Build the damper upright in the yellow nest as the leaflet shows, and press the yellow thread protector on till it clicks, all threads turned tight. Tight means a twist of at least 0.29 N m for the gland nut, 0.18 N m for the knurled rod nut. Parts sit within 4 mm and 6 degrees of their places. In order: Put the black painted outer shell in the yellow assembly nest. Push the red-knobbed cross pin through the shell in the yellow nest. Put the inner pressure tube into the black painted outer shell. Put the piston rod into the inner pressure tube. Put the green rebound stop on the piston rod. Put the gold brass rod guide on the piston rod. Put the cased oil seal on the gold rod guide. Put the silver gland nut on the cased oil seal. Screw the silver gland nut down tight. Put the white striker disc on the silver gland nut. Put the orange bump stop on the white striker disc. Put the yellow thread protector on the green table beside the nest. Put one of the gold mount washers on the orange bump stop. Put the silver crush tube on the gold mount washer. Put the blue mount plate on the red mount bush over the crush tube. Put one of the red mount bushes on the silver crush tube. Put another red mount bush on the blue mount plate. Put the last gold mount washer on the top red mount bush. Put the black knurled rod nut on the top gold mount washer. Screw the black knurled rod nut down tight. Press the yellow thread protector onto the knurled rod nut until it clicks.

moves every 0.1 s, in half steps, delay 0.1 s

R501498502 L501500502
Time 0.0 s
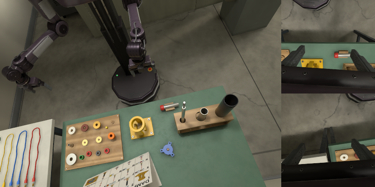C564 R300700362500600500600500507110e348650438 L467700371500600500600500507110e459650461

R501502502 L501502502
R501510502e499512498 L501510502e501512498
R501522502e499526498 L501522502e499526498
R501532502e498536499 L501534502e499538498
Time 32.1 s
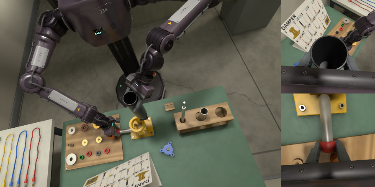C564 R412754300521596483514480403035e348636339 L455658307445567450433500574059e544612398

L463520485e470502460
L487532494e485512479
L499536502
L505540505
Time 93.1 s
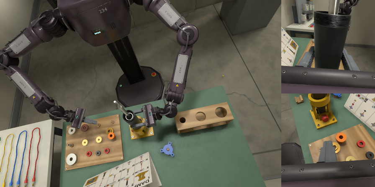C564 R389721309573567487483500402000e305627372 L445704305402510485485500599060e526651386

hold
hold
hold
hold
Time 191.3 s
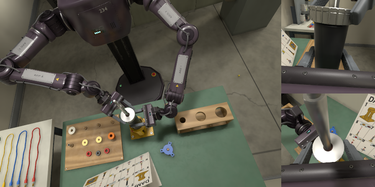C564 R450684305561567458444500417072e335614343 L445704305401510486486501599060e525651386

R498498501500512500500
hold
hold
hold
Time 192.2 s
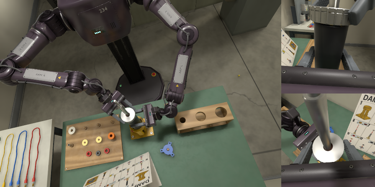C564 R450684305558567454438500422072e337615342 L445704305401510486486501599060e526651386

hold
hold
hold
R478496519 L497498503500500500524
R457494535
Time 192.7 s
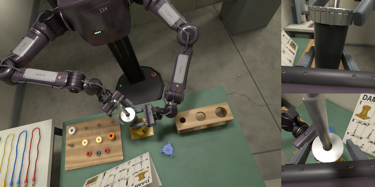C564 R450684305558567453437500422086e337615342 L445704305402510486486501599060e526651386

R435496546
R423502544500500500481
R420520527500502500500
R422542505500504500500 L504498501
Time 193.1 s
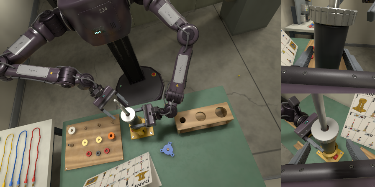C564 R437684313558567453437500422086e323616350 L445704305401510486486501599078e526651386

R423558484 L530496504
R426564475500504500500 L558494508500498500512
R427566473500504500500 L579494508501496498500
R426566475500504500500 L584494503502494499500
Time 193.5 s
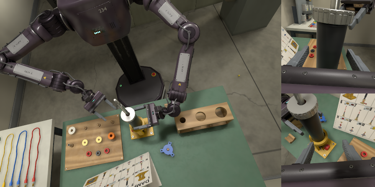C564 R420696311556567452435500424067e311621362 L451704306402510485485501599096e528650388

R424566474500504500500 L566496496505482495500
R425566472500504500500 L538500490510470493500
R424566474500504500500 L526500489512466493500
R424566474498504499500 L525502486512466493500
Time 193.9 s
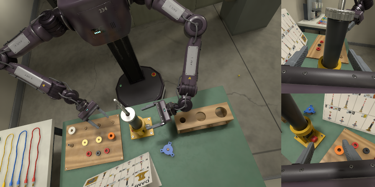C564 R403711304555567450433500426067e307625369 L465703305405515473472497596096e536647395

R421564477498504499500 L527504485511466491500
R418562481500504500500 L527504485511466491500
R413556490500508500500 L527504485513464491500
R411550499500512500500 L527504485513464491500
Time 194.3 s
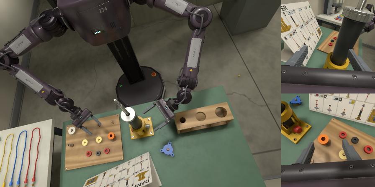C564 R388724300554567449431500427067e305627372 L470704301415523453451492587096e542645402

R406542509500516500500 L527506485511466491500
R404534516500520500500 L527506485511466491500
R407526521500520500500 L527508487513466491500
R410522524500518500500 L527508487512466493500
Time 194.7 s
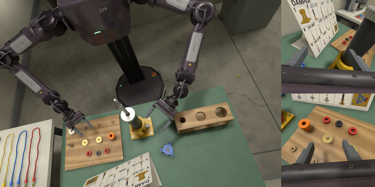C564 R368734300549567444424500435067e303628377 L476706297432533435429489569096e545643407

R406524523500520500500 L525510486510466493500
R403526520500520500500 L523510486511466491500
R401526511500514500500 L523512486513466491500
R407526505 L522520481513466491500
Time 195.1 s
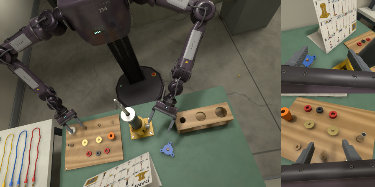C564 R347740305540567437415501447067e300628382 L482708294453544423413489547096e545643408

R427522500498504499500 L520546466511466491500
R451516498 L521572450511466491500
R475508499 L514588444511466491500
L508594444511466491500
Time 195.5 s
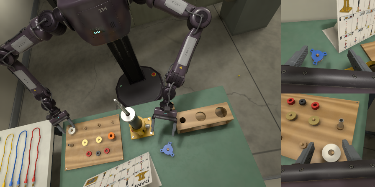C564 R327746305537566435413501451067e301630381 L487718286480554419402492519096e539648400

L503596447512466493500
L502590451510468493500
L503572461509474492500
L501550473506482493500
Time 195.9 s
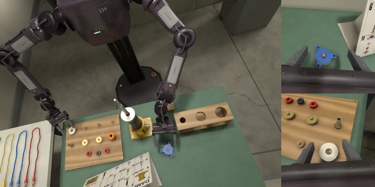C564 R326746305537566435413501452067e301630381 L487739273503562422400498494096e520659387

L501526488503490497500
hold
hold
hold
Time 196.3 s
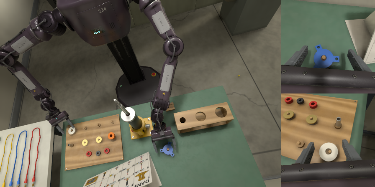C564 R326746305537566435413501452067e301630381 L487746269512564424401501485096e510663382

hold
hold
hold
R502498501
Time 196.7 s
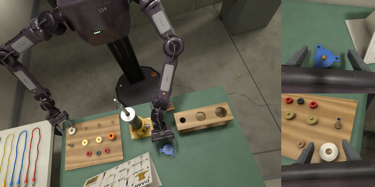C564 R326746305537566435413501452067e301630381 L487746269512564424401501485096e510663382

hold
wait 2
R501520504
R502542507501502502500e514536481
R502542507
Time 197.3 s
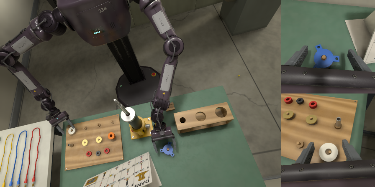C564 R326748305536566435412500452067e302632380 L488746269512564424401501485096e510663382

R501528504500500500500
R501512502
hold
hold
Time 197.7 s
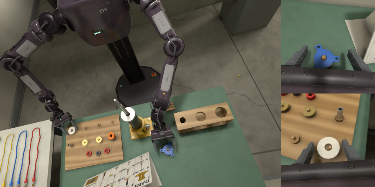C564 R327755306536567435412501452067e304637377 L487746269512564424401501485096e510663382

R499496502500500500460
R500498500500500500460
R502498501500500500460
hold
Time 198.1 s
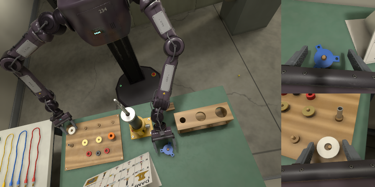C564 R326755306536567435412501452060e304637377 L488746269512564424401501485096e510663382

R501496502500500500460
R501496502500500500490
R501496502498500501490
R501488502498500501490
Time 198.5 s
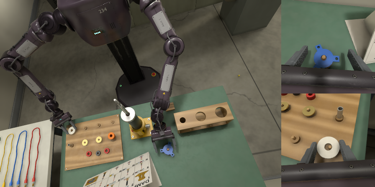C564 R326755306536567435412500452053e304637377 L487746269512564424401501485096e510663382

R501476502500500500500
R502458501
R504446501
R515442500500496500500
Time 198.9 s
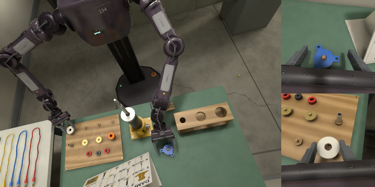C564 R327749306536567435412500452053e302633380 L487746269512564424401501485096e510663382

R532446499500488500500
R558462494500478500500
R582474488500468500500
R597480488500464500500
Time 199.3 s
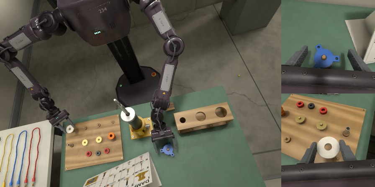C564 R333740305541567438417500445053e299627385 L488746269512564424401501485096e510663382

R601480487500462500500
R603478490500462500500
R598476493500462500500
R593470493500462500500
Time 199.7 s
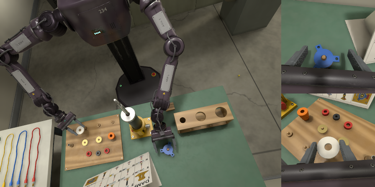C564 R358735301559567454439500421053e301629381 L487747269512564424401501485096e510663382

R587462496500462500500
R582454498500466500500
R579444500500470500500
R578428504500480500500e510484478
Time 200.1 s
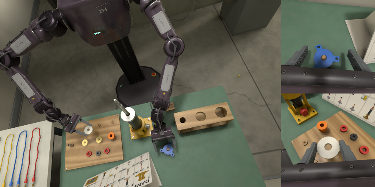C564 R377727300569567472462500408053e304629374 L487747269512564424401501485096e510663382

R571414506500488500500
R562406509500492500500
R553402511500494500500
R549398512500492500500
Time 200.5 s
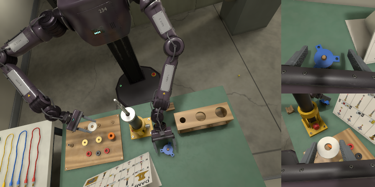C564 R391708301571567478471500404053e305626373 L488747269512564424401501485096e510663382

R548396514502492501500
R548396514502492501500
R548396514500492500500
R548396514501494498500
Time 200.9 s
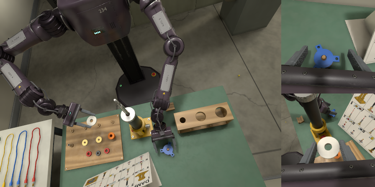C564 R402685303572567482476500403053e304622373 L488747269512564424401501485096e510663382

R546396513501494498500
R546396515500492500500e520474473
R548394514500492500500e522468467
R548396514500492500500
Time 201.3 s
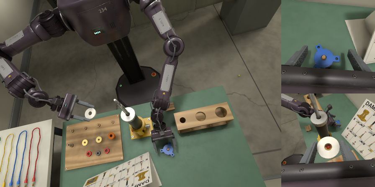C564 R412663305573567486481500402053e306618370 L487746269512564424401501485096e510663382

R548398516500492500500
R550398514500492500500
R555404512500494500500
R566428509500496500500
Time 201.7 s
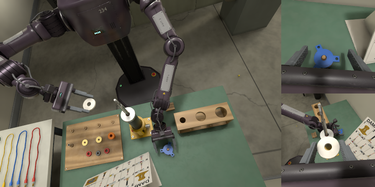C564 R421643308574567490486501401053e312611362 L488746269512564424401501485096e510663382

R574456504498496499500
R566480500
R550496500 L501498502
R525500501
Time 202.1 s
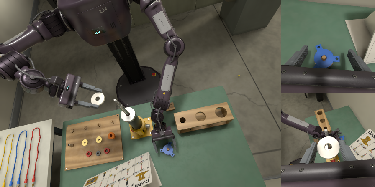C564 R437632308574567492489500401052e322605353 L488747269512564424401501485096e510663382

R506500502
hold
hold
R524502503
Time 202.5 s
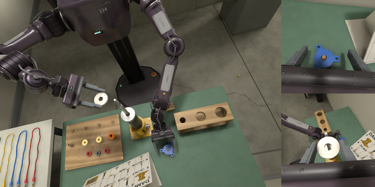C564 R438632308574567492489500401052e324605352 L488746269512564424401501485096e510663382

R545504502e536490477
R553506503e540486476
R551506504
R532510503
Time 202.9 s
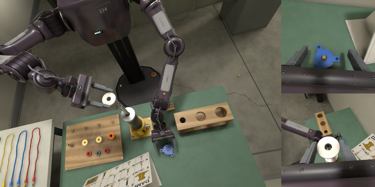C564 R447634307574567492489500401052e329603348 L488747269512564424401501485096e510663382

R512518503
R501530504
R499542502500500500500
R500556500
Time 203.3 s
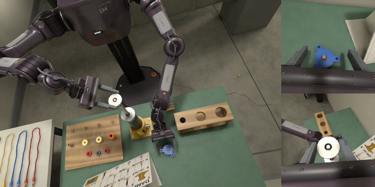C564 R450639308574567492489500401052e332605346 L488746269512564424401501485096e510663382

R502564501
R501552502
R499540504
R499542504
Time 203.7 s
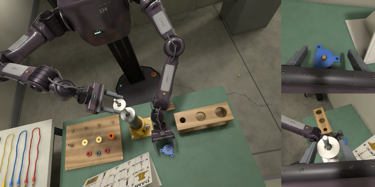C564 R450652307574567492489500401052e331610346 L488747269512564424401501485096e510663382

R499556502
R500574500
R501584498
R502576501e506528493
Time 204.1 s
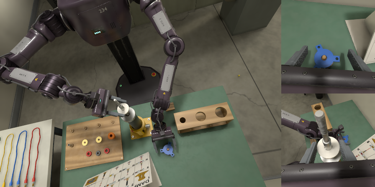C564 R450666307574567492489500401052e331615345 L488746269512564424401501485096e510663382

R501562502e509520496
R499542502
R499526504500500500515
hold
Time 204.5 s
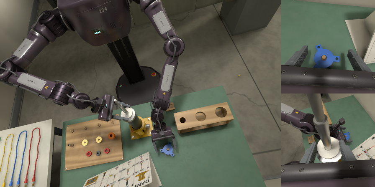C564 R450678307574567492489500401052e331620345 L488747269512564424401501485096e510663382

R501502502
hold
hold
hold
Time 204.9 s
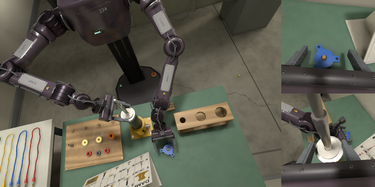C564 R451679307574567492489500401067e331621345 L488747269512564424401501485096e510663382

hold
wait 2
R472494504
R441492508500500500490
R421500509
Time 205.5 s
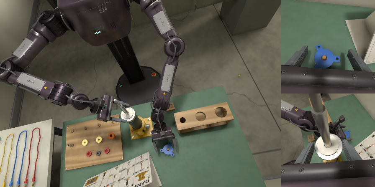C564 R446679307574567492489500401067e329621346 L488747269512564424401501485096e510663382

R413518504
R423546493500502500500
R438572482500504500500
R450588477500504500500
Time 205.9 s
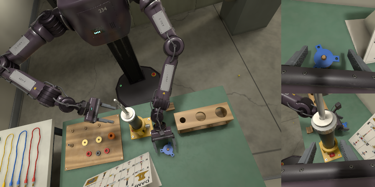C564 R429686306574567491488500401057e318622355 L487746269512564424401501485096e510663382

R453594476500506500500
R453596476500506500500e505522497
R452594478500504500500
R453592476499504502500
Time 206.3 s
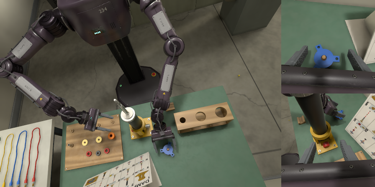C564 R418707301574567489484501401057e316628357 L488747269512564424401501485096e510663382

R455596477499506502500
R459596478
R461594483498504499500
R470574487
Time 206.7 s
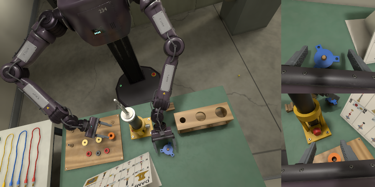C564 R408728295573567487482501402057e319635356 L488746269512564424401501485096e510663382

R479552492
R491524495
R498506501
hold
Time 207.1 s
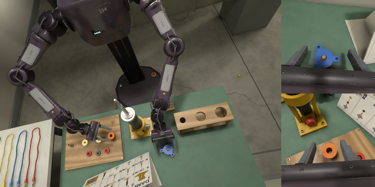C564 R404738293573567486481500402057e323641354 L488746269512564424401501485096e510663382

hold
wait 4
R501496502
hold
hold
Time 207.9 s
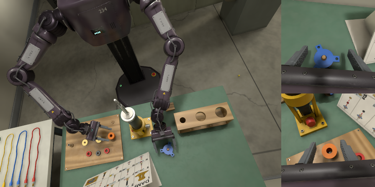C564 R404738293573567485480500402057e323640354 L488746269512564424401501485096e510663382

hold
R502516501
R502532501
R501540502
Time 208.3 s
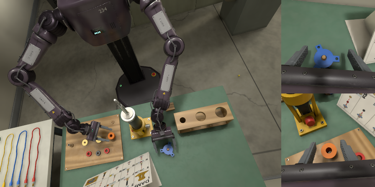C564 R404741293573567485481500402057e323641354 L488746269512564424401501485096e510663382

R499538502
R501530504
R501518502
R501508502
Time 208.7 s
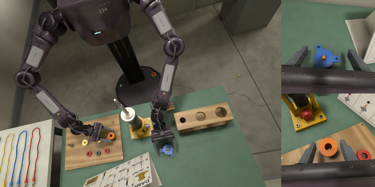C564 R404748293573567486481500402057e327646353 L488747269512564424401501485096e510663382

hold
hold
R501498502500500500460
R501498502500500500460
R501498502500500500460
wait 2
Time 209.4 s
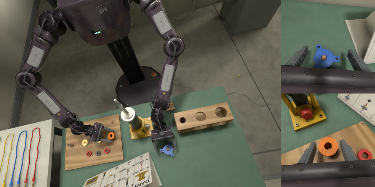C564 R404749293573567485481500402057e328647353 L488746269512564424401501485096e510663382

R501498502499500502460
R501498502499500502490
R499498502500500500490
R499496502500500500490
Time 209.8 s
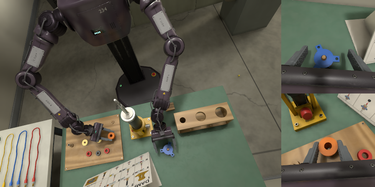C564 R404749293573567485481500402042e328647353 L488746269512564424401501485096e510663382

R501488502
R501476502
R499462502
R501450502
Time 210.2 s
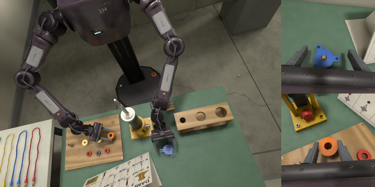C564 R404747293573567485480500402042e327645353 L488747269512564424401501485096e510663382

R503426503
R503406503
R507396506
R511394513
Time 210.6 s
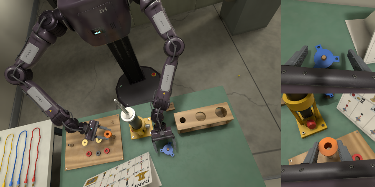C564 R404734293573567485480500402042e320637356 L488747269512564424401501485096e510663382

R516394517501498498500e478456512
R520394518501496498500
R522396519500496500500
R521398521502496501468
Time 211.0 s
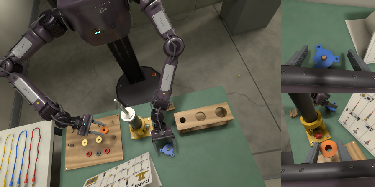C564 R407708296573566486481500402031e313627360 L488746269512564424401501485096e510663382

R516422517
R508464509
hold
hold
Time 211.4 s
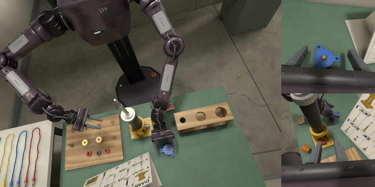C564 R410693299573567488483501401022e311623363 L488746269512564424401501485096e510663382

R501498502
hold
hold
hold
